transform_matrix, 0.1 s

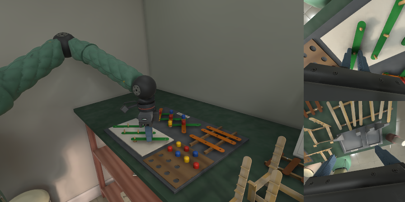R 679 -511 255, 0 0 -100, 0 -100 0, 110. L 632 127 35, 0 0 -100, 66 75 0, 17. Base. Camera 309 -445 422, 49 80 -34, 83 -55 -9
right matrix: 1.000 0.000 -0.001 0.679 0.000 -1.000 0.001 -0.511 -0.001 -0.001 -1.000 0.255; gripper: 0.110
left matrix: -0.750 0.661 0.001 0.632 0.661 0.750 0.001 0.127 0.000 0.001 -1.000 0.035; gripper: 0.017
base: 0.000 0.000 0.000

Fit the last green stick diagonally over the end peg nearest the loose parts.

right matrix: 1.000 0.000 -0.002 0.679 0.000 -1.000 0.001 -0.511 -0.002 -0.001 -1.000 0.254
left matrix: -0.750 0.661 0.001 0.632 0.661 0.750 0.001 0.126 0.000 0.001 -1.000 0.029; gripper: 0.000
